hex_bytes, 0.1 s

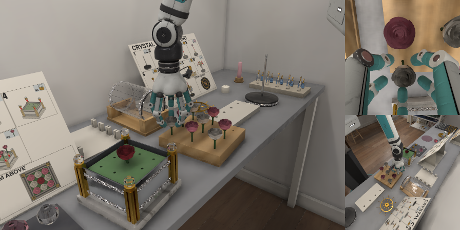R -14 338 723, 0 100 0, -2 0 -100, 54, tips 0 -35 147, 33 -10 147, 21 28 147, -20 28 146, -33 -10 147. Base. Camera 431, -1 41 91, 100 3 0

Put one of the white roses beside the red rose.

802801806800800800B178008287FF7D780D7FF7EB7DF7FF8147E680082980D7FF800800800
